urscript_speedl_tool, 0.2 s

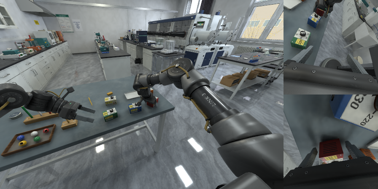R 76 498 608, 30 87 40, -80 0 59, 92. L -256 360 344, 81 56 15, 40 -36 -84, 110. Head -19 34. Camera 1370, 0 56 83, 100 0 0

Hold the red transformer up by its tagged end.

speedl(in_tool([-0.002, 0.001, -0.002, 0.00, 0.00, 0.00]), a=5) # right
rq_move(134) # right
speedl(in_tool([0.000, 0.000, 0.000, 0.00, 0.00, 0.00]), a=5) # left
rq_move(0) # left
set_head([0.00, 0.00])
